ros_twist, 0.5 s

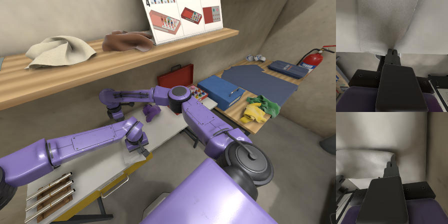R 608 -82 62, 0 0 -100, 99 -14 0, 2. L 396 -86 37, 0 2 -100, -18 -98 -2, 2. Base. Head -38 48. Camera 112 -48 617, 53 -41 -74, -62 -79 0

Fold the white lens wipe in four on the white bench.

right_twist: {linear: {x: 0.000, y: 0.000, z: 0.000}, angular: {x: 0.00, y: 0.00, z: 0.00}}
right_gripper: {position: 0.000}
left_twist: {linear: {x: 0.000, y: 0.002, z: 0.007}, angular: {x: -0.02, y: -0.01, z: 0.02}}
left_gripper: {position: 0.000}
cmd_vel: {linear: {x: 0.000, y: 0.000}, angular: {z: 0.000}}
head: {pan: 0.00, tilt: 0.00}
